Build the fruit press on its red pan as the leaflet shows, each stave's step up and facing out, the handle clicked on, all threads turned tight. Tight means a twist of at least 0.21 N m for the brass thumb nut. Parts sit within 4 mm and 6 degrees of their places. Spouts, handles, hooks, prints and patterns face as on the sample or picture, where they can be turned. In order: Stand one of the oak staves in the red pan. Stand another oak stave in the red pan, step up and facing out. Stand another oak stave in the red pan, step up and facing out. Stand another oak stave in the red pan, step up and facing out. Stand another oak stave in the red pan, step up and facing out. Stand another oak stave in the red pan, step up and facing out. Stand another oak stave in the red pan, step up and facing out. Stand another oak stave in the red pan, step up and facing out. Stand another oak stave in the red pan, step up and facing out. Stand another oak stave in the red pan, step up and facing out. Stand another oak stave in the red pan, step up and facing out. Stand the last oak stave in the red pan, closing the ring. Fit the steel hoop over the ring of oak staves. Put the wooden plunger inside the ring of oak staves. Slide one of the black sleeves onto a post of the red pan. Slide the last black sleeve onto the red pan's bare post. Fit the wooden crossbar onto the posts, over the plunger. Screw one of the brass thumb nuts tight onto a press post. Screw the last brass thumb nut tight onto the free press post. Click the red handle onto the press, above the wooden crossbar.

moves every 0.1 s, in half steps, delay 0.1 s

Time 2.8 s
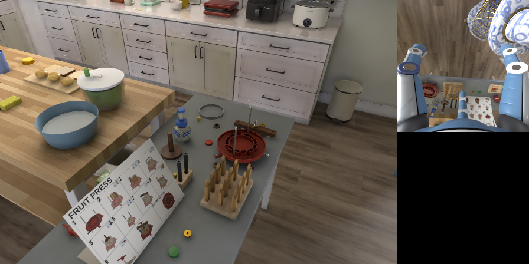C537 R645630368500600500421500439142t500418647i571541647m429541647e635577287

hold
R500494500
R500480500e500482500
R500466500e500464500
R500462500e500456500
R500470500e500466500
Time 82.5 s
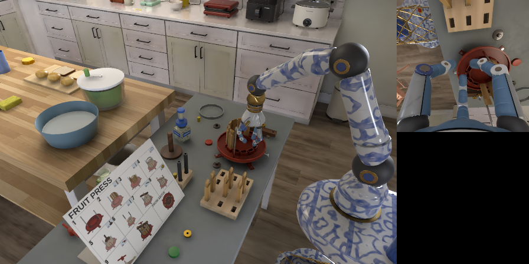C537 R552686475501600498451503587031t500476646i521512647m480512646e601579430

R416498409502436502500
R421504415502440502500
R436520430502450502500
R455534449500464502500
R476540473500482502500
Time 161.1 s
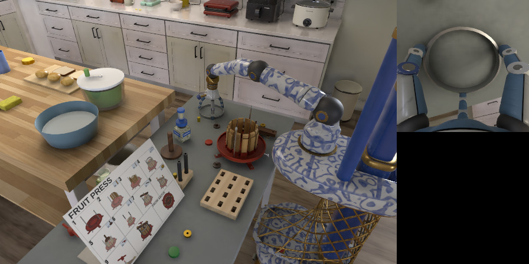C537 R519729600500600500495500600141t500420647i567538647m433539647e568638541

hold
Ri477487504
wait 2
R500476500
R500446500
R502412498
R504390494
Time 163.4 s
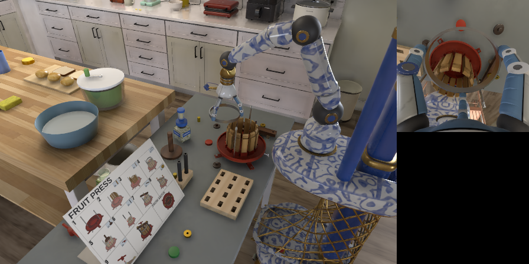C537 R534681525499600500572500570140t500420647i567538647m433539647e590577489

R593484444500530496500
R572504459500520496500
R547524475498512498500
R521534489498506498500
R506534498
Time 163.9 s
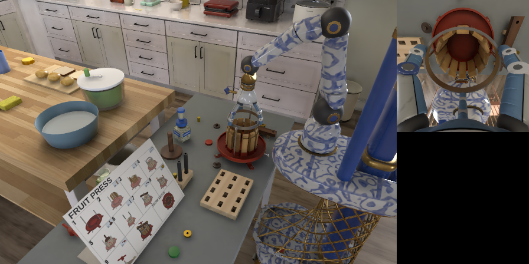C537 R552683513499600500584501554140t500420647i567538647m433539647e611570485

R500522500
R500508500
R500500500
hold
hold
hold
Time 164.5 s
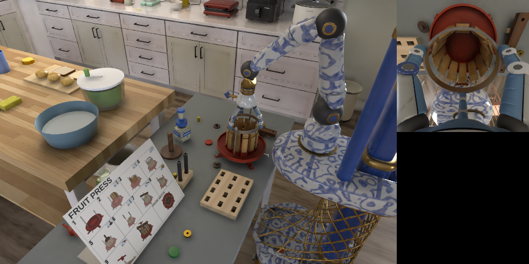C537 R552687513500600499584500554140t500420647i567538647m433539647e608571485

hold
R500502500
R498506502502500502500
R498510502502500504500
R500510500
R500510500
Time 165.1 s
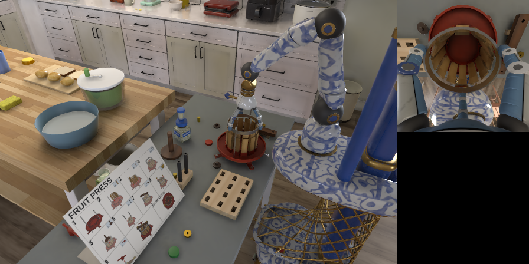C537 R552688513499600500584501554140t500420647i567538647m433539647e607571485

R500510500
R500510500
R500510500
R500510500
R500510500
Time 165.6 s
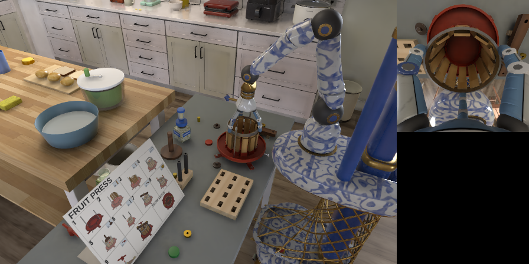C537 R552691513499600501584501554140t500420647i567538647m433539647e605571485

R500510500
R500510500
R500510500i476486505m522488505
R500510500
R500508500
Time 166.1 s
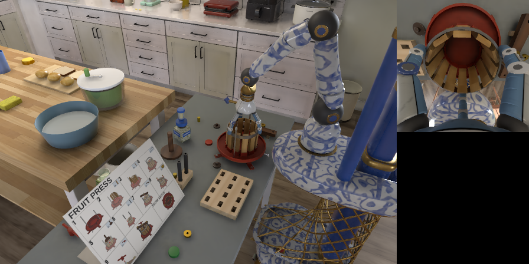C537 R552694513499600501584501554140t500420647i567538647m433539647e602572485

R500498500
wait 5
Rt501510503i486492504m513493504
Rt500502501i498499501m502499501
Rt500499500i501500500m499500500
Rt500499500i501500500m499500500
Rt500498500i501501500m499501500
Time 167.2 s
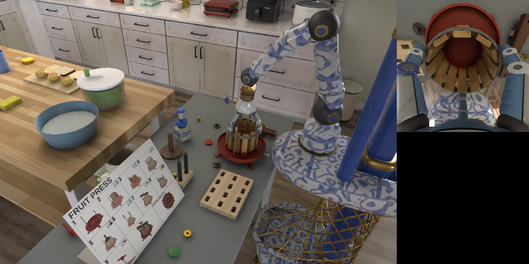C537 R552694513499600501584501554142t500418647i569539647m431540647e602572485

Rt500498499i502501500m498501499
Rt500493497i507504497m494504497
Rt500494496m494504496
Ri505503497m495503497
Rt500499499m497501498
hold
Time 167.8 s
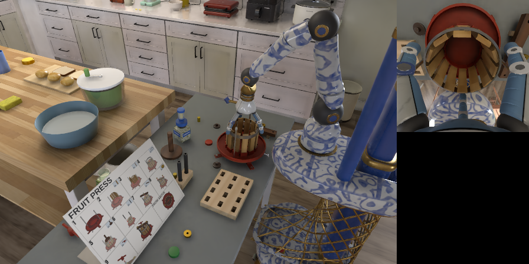C537 R552694513499600501584501554142t500411643i576544644m424544643e602572485

hold
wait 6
R502478500
R498456500t500506503i496498502m501499501
R484448499t500512504i492496504m506497504
R462454498t500514503i489494503m509495504
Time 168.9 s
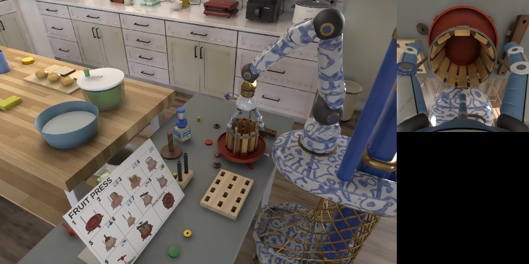C537 R551688513498600500584501554142t500415645i575543644m424544643e606571485

R430462496500498500500t500508501i490495502m510494503
R405470494i491495500m509495501
R389472495500498502500i490494500m510494500
R383470495t500501500i490494500m510494500
R381470495500498504500t500507500i490494500m510494500
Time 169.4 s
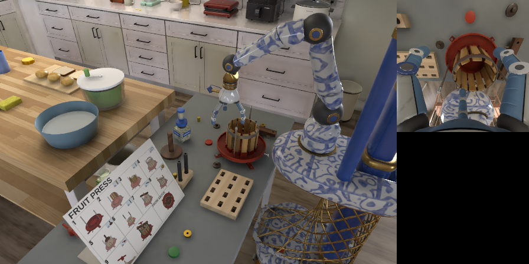C537 R529679512498600501584501555126t500425647i559534647m439535647e597574484

R381470495t500510500i490494500m510494500
R381470495500498504500t500510500i490494500m510494500
R381470495500496504500t500509500i490494500m510494500
R382470497t500508500i490494500m510494500
R382472497500498504500t500508500i490494500m510494500
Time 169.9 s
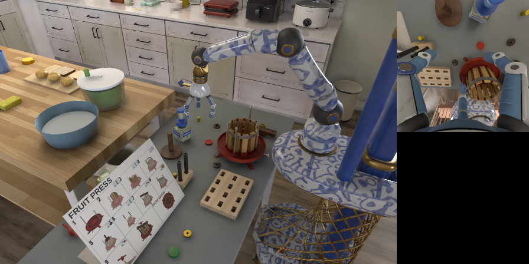C537 R498671511497600501582502557094t500439647i544525647m454526647e576585483

R386488499t500509500i490494500m510494500
R392512501498498504500t500510500i489494500m511494500
R414554503t500510500i490494500m511494500
R438588508t500511500i495497500m506497500
R458598507t500512500i496498500m505497500
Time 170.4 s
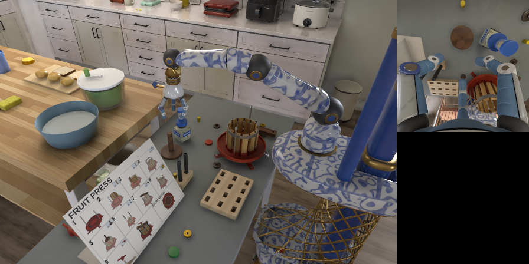C537 R471675510496600501581503558061t500453647i529517647m469518647e554610489

R470592506t500512500m503498500
R482570505t500501499i497498499m503498499
R492546502t500505498i491495497m510495497
R498522500t500505500i499500500m501500500
Rt500506500i495497499m505497499
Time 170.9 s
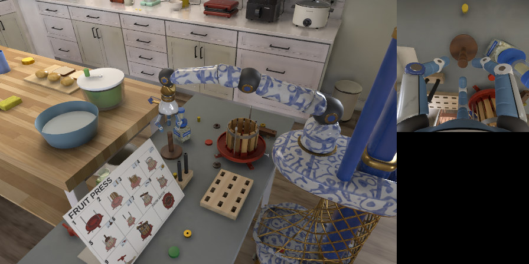C537 R466694511495600501581503558043t500464646i523513645m477513645e548624491

Rt500510497i491495496m510494496
Rt500501500i504502501m497502501
Rt500499501
hold
Rm496502501
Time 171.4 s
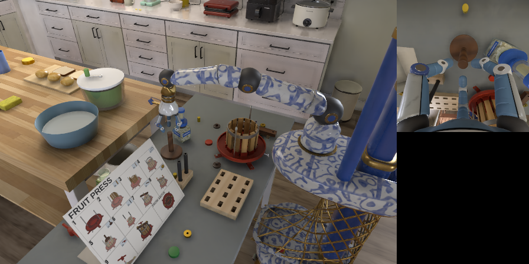C537 R466694511495600501581504558042t500470646i525514646m476514646e548624491

hold
hold
R502518500
R504536498500500498500
R504542498
R502536498
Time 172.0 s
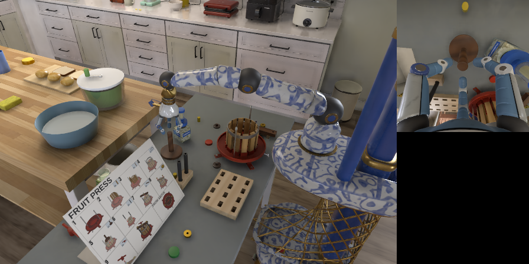C537 R466698511495600501581503558045t500469647i527515647m474515647e548624491

R500520500
R500506500
hold
Rt500503500i498499500m502498500
R500500500t500505500i496497500m504497500
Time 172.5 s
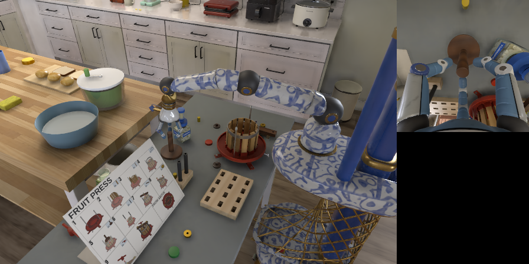C537 R466703511496600501581503558045t500469647i527515647m474515647e547626491

Rt500505500m504497500
Rt500505500i496497500m505498500
Rt500505500i495498500m505498500
Rt500505500i495498500m505498500
Rt500505500i495498500m505497500
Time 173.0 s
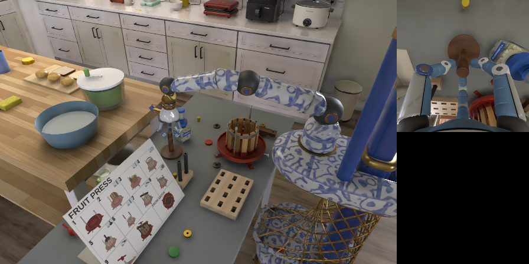C537 R466703511496600501581503558032t500476647i522512647m479512647e547626491

Rt500505500i495497500m505497500
Rt500505500i496497500m505497500
Rt500499500i495497500m502498500
Rt500504498i494497497m506496497
Rt500512494i485492491m515491491
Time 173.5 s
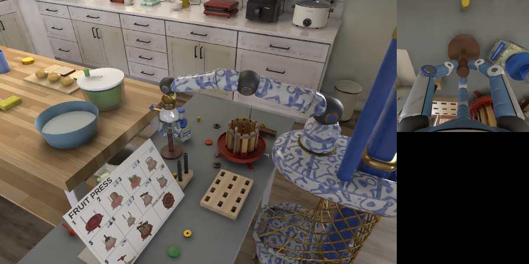C537 R466703511496600501581503558022t500480647i516509648m484509648e547626491

Rt500520490i478488485m523487485
Rt500520490i477487485m524487484
Rt500519490
hold
hold
R502476500
